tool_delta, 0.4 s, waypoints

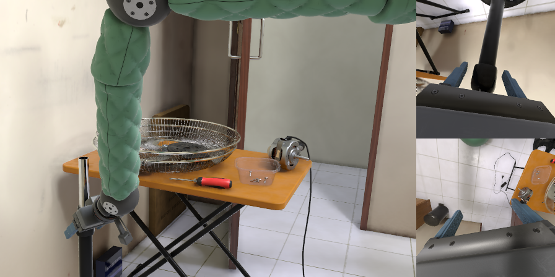R 627 -58 1439, 0 100 0, -100 0 -8, 110. L -293 544 1156, -53 65 54, -71 0 -70, 77. Camera 1093, 1 25 97, 100 -4 0

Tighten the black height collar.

R499500501 L501500484500500500500
